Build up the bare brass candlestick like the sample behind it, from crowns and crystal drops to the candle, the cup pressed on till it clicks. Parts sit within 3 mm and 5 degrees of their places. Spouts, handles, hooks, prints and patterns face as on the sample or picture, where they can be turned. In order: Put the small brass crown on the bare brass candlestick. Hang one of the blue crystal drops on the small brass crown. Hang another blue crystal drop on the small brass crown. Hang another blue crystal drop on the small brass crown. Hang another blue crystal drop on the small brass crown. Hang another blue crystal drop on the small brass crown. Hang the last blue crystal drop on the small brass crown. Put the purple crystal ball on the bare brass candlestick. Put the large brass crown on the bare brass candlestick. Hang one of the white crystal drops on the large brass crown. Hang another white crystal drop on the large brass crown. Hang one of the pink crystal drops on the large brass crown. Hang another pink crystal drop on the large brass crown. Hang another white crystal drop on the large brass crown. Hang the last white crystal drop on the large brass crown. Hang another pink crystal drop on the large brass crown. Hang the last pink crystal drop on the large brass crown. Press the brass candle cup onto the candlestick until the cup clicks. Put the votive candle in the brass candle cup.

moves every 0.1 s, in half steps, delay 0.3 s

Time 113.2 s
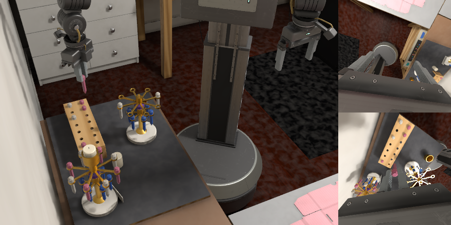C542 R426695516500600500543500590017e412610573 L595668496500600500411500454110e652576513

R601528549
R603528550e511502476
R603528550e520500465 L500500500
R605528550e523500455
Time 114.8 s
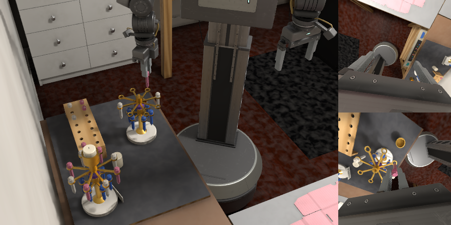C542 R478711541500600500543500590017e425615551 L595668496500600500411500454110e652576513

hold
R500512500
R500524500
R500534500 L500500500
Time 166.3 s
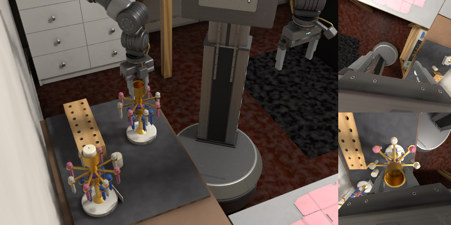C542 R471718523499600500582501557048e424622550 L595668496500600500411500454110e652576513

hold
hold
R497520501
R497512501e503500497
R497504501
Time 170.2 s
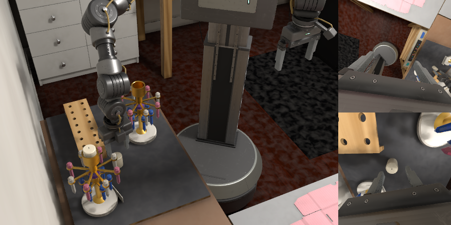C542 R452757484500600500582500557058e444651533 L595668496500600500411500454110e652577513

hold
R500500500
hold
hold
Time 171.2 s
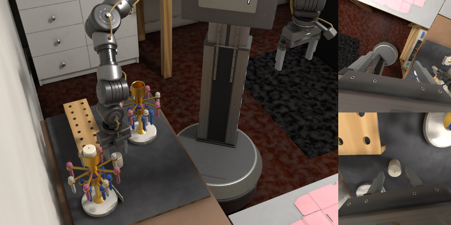C542 R451762484500600500582500557058e446655533 L595668496500600500411500454110e652577513

hold
R500500500500500500474
R500500500
hold
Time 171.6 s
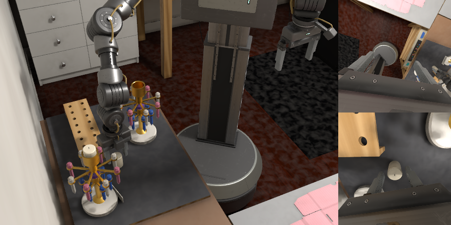C542 R451764484500600500582500557058e446656533 L595668496500600500411500454110e652577513

hold
hold
hold
R500488500
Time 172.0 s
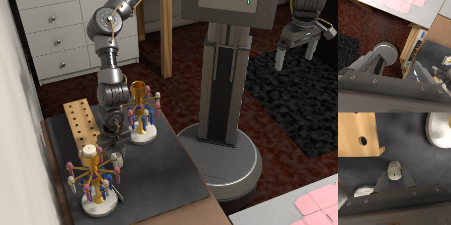C542 R451764484500600500582500557037e446656533 L595668496500600500411500454110e652577513

R500470500
R500442500
R500416500
R499394502
R502384505
R508384514e470414517
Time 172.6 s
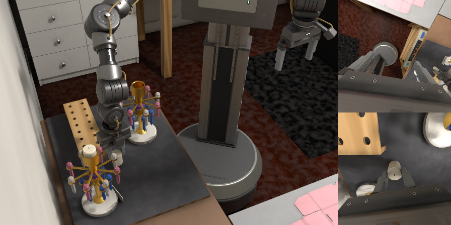C542 R451756484500600499582500557037e442649534 L595668496500600500411500454110e652577513

R512388524e473418522
R519394539e467418530
R526402555e465434536
R531408565e465436540
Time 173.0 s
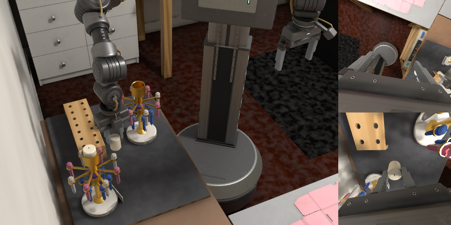C542 R452734485500600499582500557037e436633538 L595668496500600500411500454110e652576513

R536414569
R538418574
R540418575e484436537
R537418576e490426539
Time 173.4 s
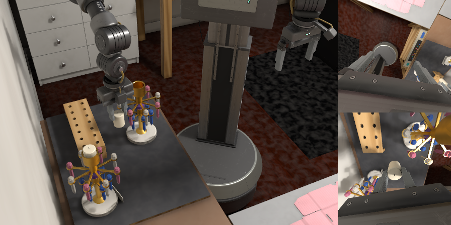C542 R457715496500600499582501557037e429620546 L595668496500600500411500454110e652576513

R537418576e494430538
R539438577e494450532
R538474574
R529510558
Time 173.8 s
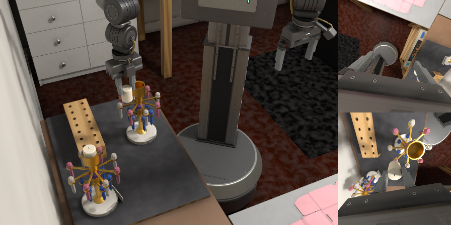C542 R465699510500600499582501557037e426607554 L595668496500600500411500454110e652576513

R516532532
R505532508
R502520501
hold
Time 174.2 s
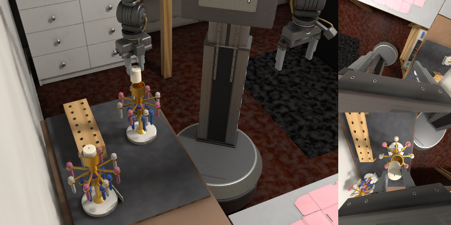C542 R471695523500600499582501557037e425605556 L595668496500600500411500454110e652576513

hold
hold
hold
hold
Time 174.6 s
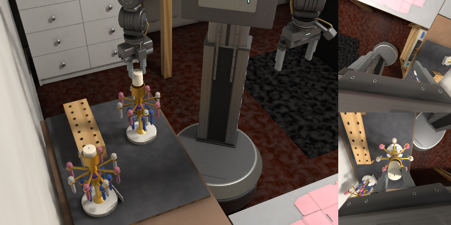C542 R471699523500600500582500557037e424607555 L595668496500600500411500454110e652576513

hold
hold
hold
R500512500
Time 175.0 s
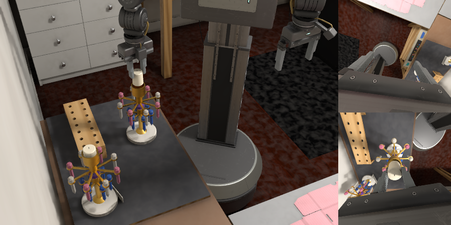C542 R471698523500600500582500557037e425607555 L595668496500600500411500454110e652576513

R500524500
R498536499
R498540499
R500538500
R502530501
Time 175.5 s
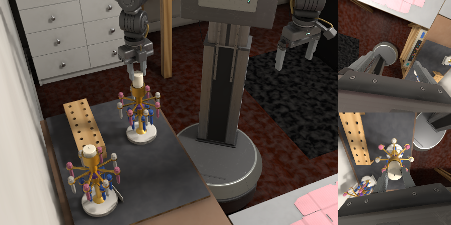C542 R471702523500600500582500557037e424610554 L595668496500600500411500454110e652576513

R502518501
R500510500500500500513
hold
R499502502
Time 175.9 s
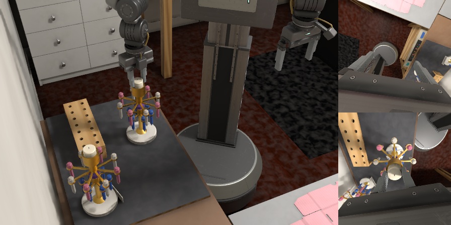C542 R471709523500600500582500557037e424614552 L595668496500600500411500454110e652576513

hold
hold
hold
R500484500
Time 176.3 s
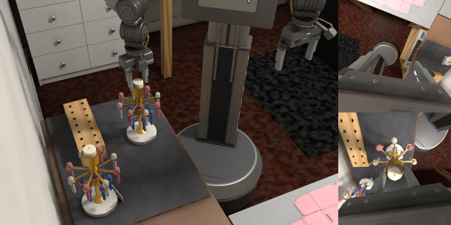C542 R471709523500600500582500557050e424615552 L595668496500600500411500454110e652576513

R497468501500500500530
R476458512e486468531
R453458527
R429464541
R415472549
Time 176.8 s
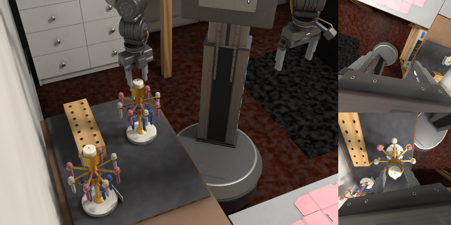C542 R470705524500600500582500557064e423612555 L595668496500600500411500454110e652576513

R408478551
R408480551e451500601
R413480548e464490595
R424482544e472492586
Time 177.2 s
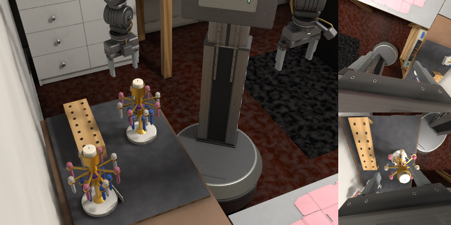C542 R455698532500600500582500557080e413610572 L595668496500600500411500454110e652576513

R440484533e480500565
R457490524
R476494512
hold
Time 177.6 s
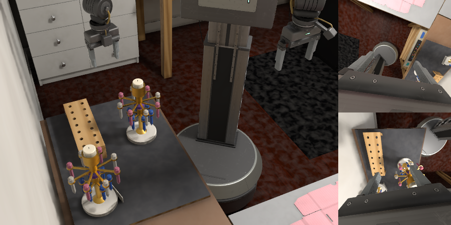C542 R439695541501600500582500557080e406609589 L595668496500600500411500454110e652576513

hold
hold
hold
hold
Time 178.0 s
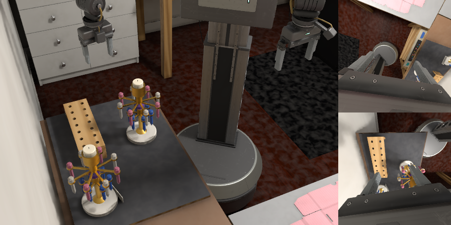C542 R436694543500600500582500557080e405610592 L595668496500600500411500454110e652576513

hold
hold
hold
R500500500
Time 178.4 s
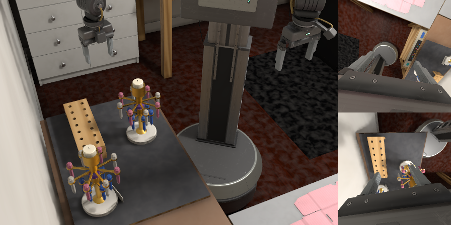C542 R436694543500600500582500557080e405610592 L595668496500600500411500454110e652576513

hold
hold
R500500500
hold
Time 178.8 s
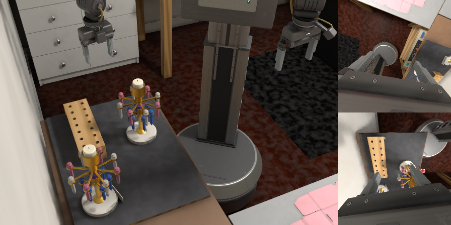C542 R436694543500600500582500557080e405610592 L595668496500600500411500454110e652576513

hold
hold
hold
hold
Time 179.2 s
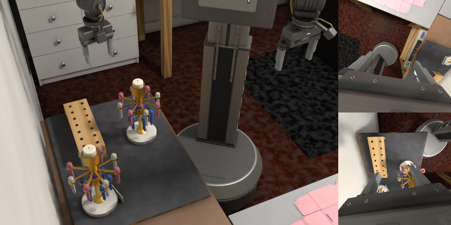C542 R436694543500600500582500557080e405610592 L595668496500600500411500454110e652576513

done
